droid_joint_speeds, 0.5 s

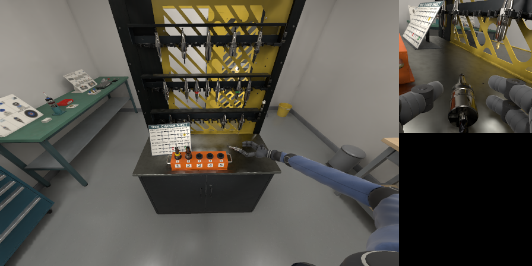R joints 32 60 -57 72 -5 41 141, 878 -477 67, 64 74 -19, 76 -64 6, 62, tips 0 -43 177, 15 41 178, -15 41 178. Torso joints 867. Base. Camera 140 -22 846, 78 -10 -62, -13 -99 -1

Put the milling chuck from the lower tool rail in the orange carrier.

[0.03, -0.13, -0.03, -0.12, -0.02, -0.01, -0.07, 0.59, 0.000, 0.000, 0.000, 0.000, 0.000, 0.000, 0.000, 0.000, 0.000, 0.000, 0.000, 0.000, 0.000]
